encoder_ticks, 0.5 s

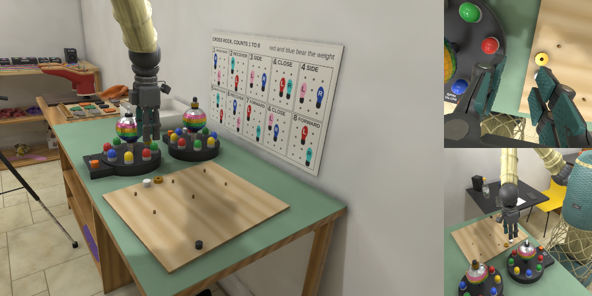R joints 143 21 31 113 -45 -51 60, 668 -111 977, 0 1 -100, -19 -98 -1, 41. Torso joints 567. Camera 214 -872 1305, 66 64 -39, 71 -70 5
3675,2286,2406,3332,1535,1470,2727,41,567

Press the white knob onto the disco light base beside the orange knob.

3653,2329,2346,3420,1423,1551,2668,41,567
